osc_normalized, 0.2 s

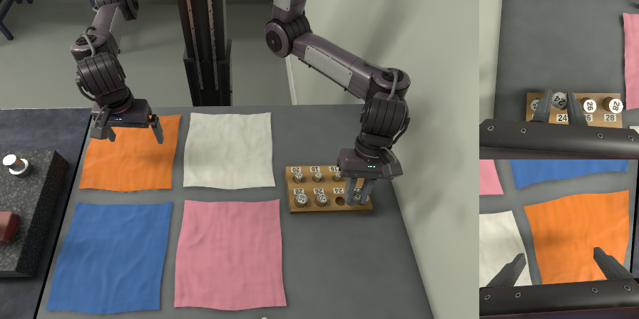R 339 -122 1023, 0 0 -100, 0 -100 0, 110. L 456 412 992, 43 0 -90, 0 -100 0, 23. Base. Camera 727 151 1626, -49 -2 -87, -5 100 1

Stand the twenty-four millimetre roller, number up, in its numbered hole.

[-0.001, -0.002, 0.000, 0.000, 0.000, 0.000, -1.00, -0.080, -0.056, -0.077, 0.000, 0.000, 0.000, 0.82, 0.000, 0.000, 0.000]
